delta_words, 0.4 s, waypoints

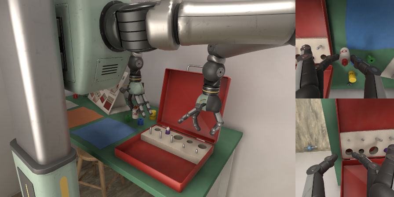R 236 337 652, 0 100 0, -79 0 61, 36, tips 0 -28 145, 23 102 129, 0 26 147, -23 102 129. L -56 345 869, 0 100 0, -71 0 70, 25, tips 0 22 144, 23 -89 140, 0 -20 146, -23 -89 140. Base. Camera 481, 1 31 95, 100 -2 0

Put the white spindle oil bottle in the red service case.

R left 2 up 1 away 1 tipaway 0 close 1t500500500i500500500m500500500r500500500 L left 2 away 1 tipaway 0 close 15t500493498i500500500m500511497r500500500 B500471500
